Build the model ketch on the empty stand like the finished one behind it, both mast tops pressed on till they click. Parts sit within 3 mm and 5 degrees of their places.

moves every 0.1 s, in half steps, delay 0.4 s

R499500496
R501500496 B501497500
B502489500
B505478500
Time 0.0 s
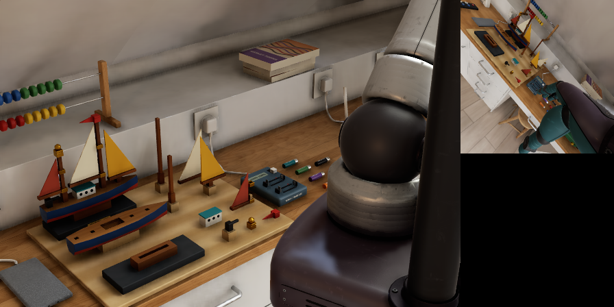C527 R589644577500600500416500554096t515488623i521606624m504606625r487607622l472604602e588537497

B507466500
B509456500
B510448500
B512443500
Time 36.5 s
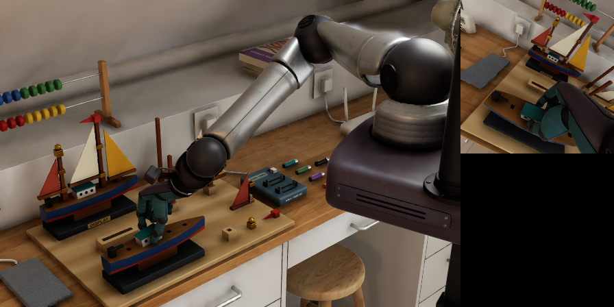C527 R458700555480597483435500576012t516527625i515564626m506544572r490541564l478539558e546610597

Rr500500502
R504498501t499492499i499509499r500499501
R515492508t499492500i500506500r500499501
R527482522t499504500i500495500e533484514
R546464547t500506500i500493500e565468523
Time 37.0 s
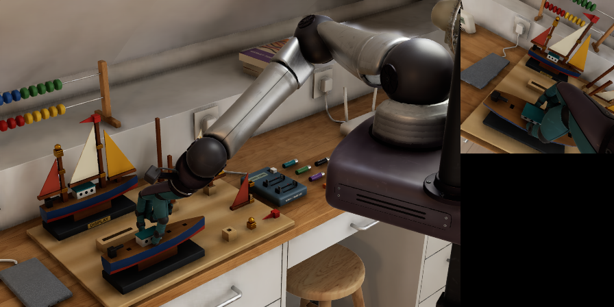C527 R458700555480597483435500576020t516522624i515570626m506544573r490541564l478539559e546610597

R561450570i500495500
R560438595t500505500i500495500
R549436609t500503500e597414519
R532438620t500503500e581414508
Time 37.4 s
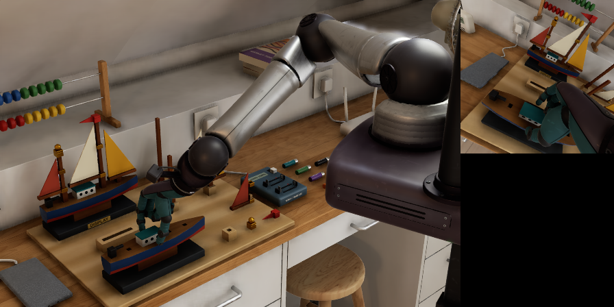C527 R459699556480597483435500576029t514515624i515576625m506544574r490540566l479539559e548609598

R517440626499502502500i501497500e569418501
R506442631m500500499r500500499l500500499e548420495
R498446634i500498499m500500501r499500500l501500500e533424491
R494452635t500502500i499501500l500500501e515430487
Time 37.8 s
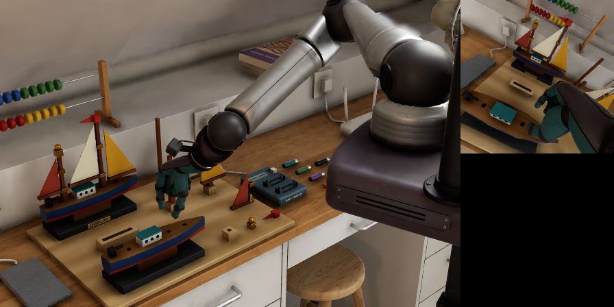C527 R468690570480597483435500576017t515523624i515569626m506544574r490540566l479539559e562598602

R491462631r500500501l500500501e498438486
R490480619e487460489
R491504600501502502500
R492536569
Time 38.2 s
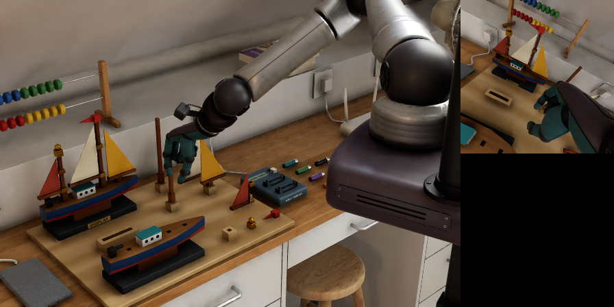C527 R470681590479596483436500577015t515525624i516566625m506544573r490540565l479539559e572585602

R495562543
R499568519
R500556506e497560511
R502534499
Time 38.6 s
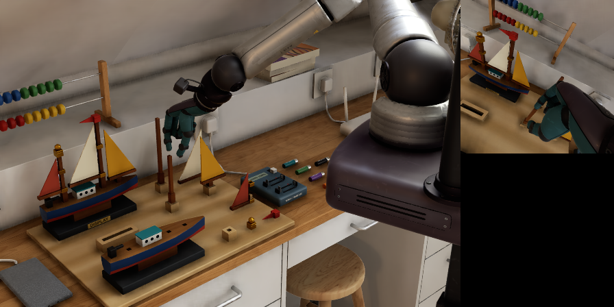C527 R468677609479596482436500577014t515526624i515567626m507543574r490540566l479539560e571577600

R502516499
hold
hold
hold
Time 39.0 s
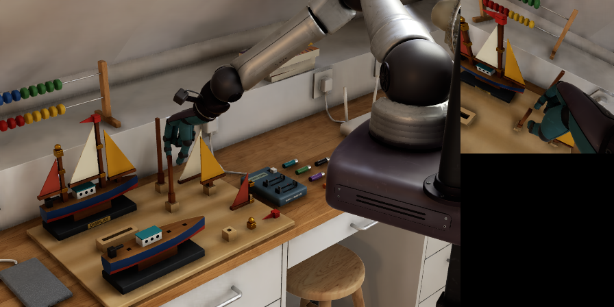C527 R467687616479596482436500577014t515526624i515567626m507543574r490540566l479539560e569585602

hold
hold
R501498496
hold
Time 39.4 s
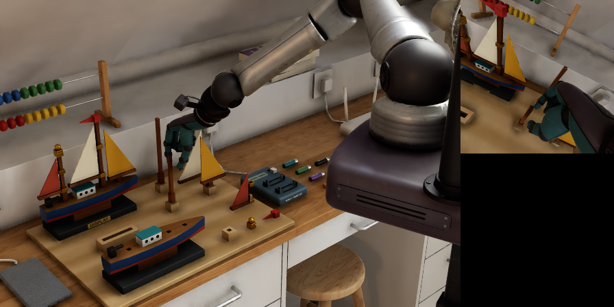C527 R467689616478596483436500577014t515526624i515567626m507543574r490540566l479539560e569588602

R501498496
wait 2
R499506496
R496514493t500504500i500495500
R491528490500498500500
R489536489t500504500
R489536489i500497499m500500499r500500499l500500499
R493530490i500499500m499500500r499500500l501500500
R496516495l501500500
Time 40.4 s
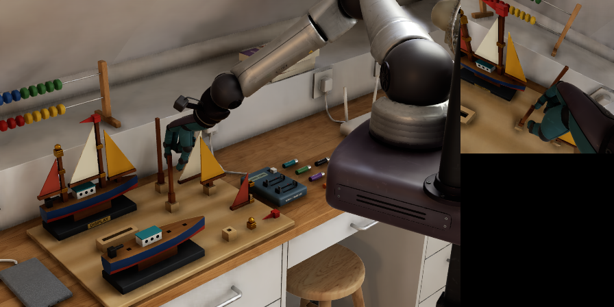C527 R467690616478596483436500577013t515527624i515567626m507543574r490540566l479539560e569589602

hold
hold
R501500498t500504500i501494500r501500500
hold
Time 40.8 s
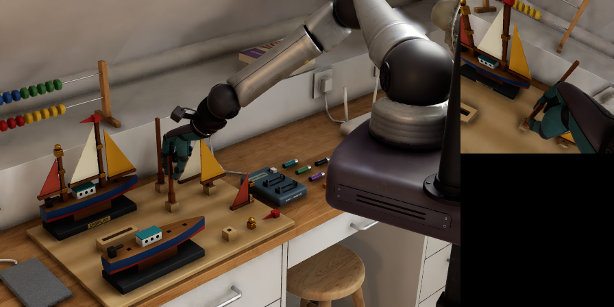C527 R465696614479596482436500577007t515531624i515562625m506544574r490540566l479539559e567594602

Rt500504500i501494500
Rt500504500i501494500m501500500
Rt500504500i501494499
Rt500501500i500497499
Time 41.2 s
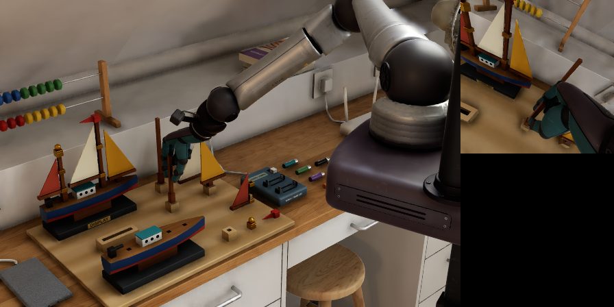C527 R465697614479596482436500577004t515533624i516560626m506543574r490540566l479539560e567595602

Rt500501499i500497498m500500499r500500499l500500499
R501492498m500500498r499500498l500500498
R501484498t500502499
R502470499m500500498e499476498
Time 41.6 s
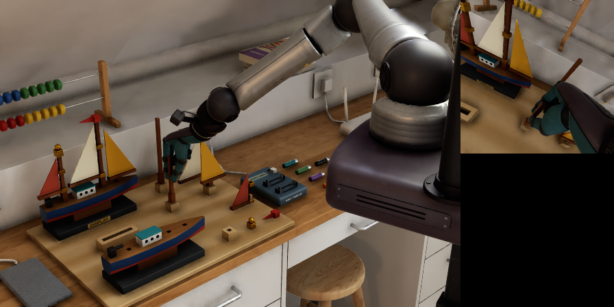C527 R465697614479596482436500577000t515535625i517555626m506544574r491540566l479539560e567595602

R502460499e501468498
R500460500e503468497
R499468498
R501480498
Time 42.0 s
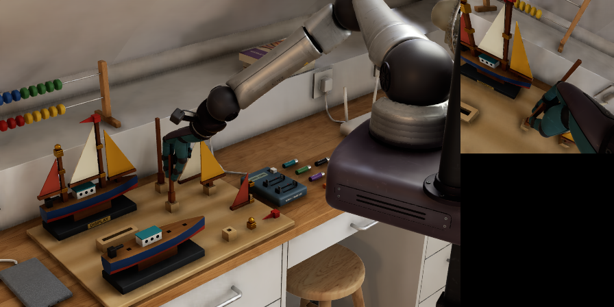C527 R465696614479596482436500577000t515534624i516555625m507544573r490540564l479539558e567594602

R501490498
hold
hold
hold
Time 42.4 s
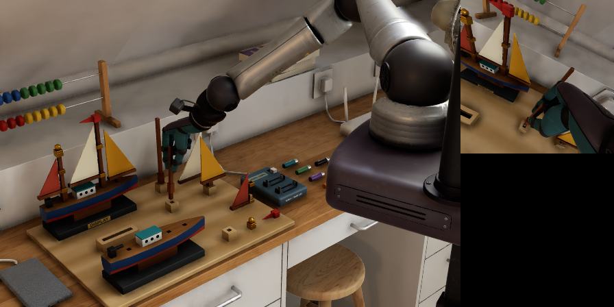C527 R465690614479596482436500577000t515534624i516555625m506544572r490540564l479539558e567590602

R498486486
R493472469499502498500
R484454436
R477444405498502499500e481470493
R470442380498502499500e473474491
